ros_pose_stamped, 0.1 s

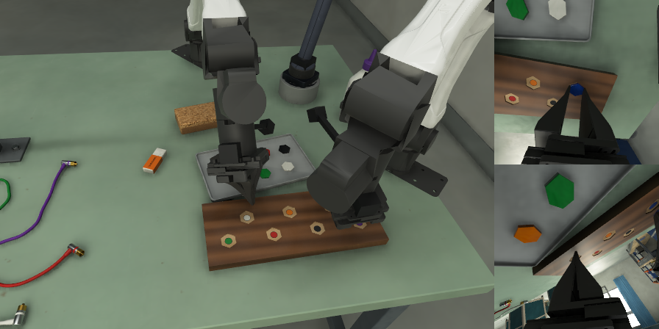R 360 157 30, 32 48 -82, -50 82 29, 0. L 265 258 43, -11 -2 -99, -79 61 8, 22. Camera 650 377 492, -54 -44 -72, -67 74 4
right_pose: {position: {x: 0.3598, y: 0.1574, z: 0.0295}, orientation: {x: -0.222, y: 0.927, z: 0.206, w: 0.219}}
right_gripper: {position: 0.0000}
left_pose: {position: {x: 0.2645, y: 0.2576, z: 0.0432}, orientation: {x: 0.441, y: -0.895, z: -0.015, w: 0.056}}
left_gripper: {position: 0.0221}

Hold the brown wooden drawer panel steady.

right_pose: {position: {x: 0.3597, y: 0.1574, z: 0.0295}, orientation: {x: -0.221, y: 0.927, z: 0.208, w: 0.220}}
left_pose: {position: {x: 0.2642, y: 0.2573, z: 0.0429}, orientation: {x: 0.442, y: -0.895, z: -0.015, w: 0.057}}
left_gripper: {position: 0.0199}
